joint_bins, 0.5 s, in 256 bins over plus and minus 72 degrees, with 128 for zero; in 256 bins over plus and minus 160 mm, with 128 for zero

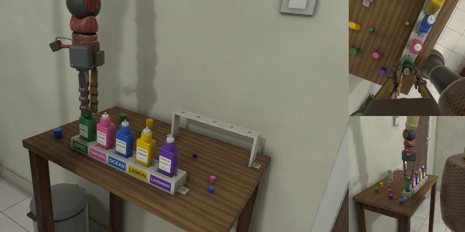R joints -4 15 47 103 0 15 51, 454 29 133, 0 0 -100, -73 -68 0, 25. Torso joints 403. Base. Camera 110 -671 433, 65 66 -38, 73 -68 9

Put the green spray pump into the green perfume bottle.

128 128 128 128 128 128 230 28 128 128 128 128
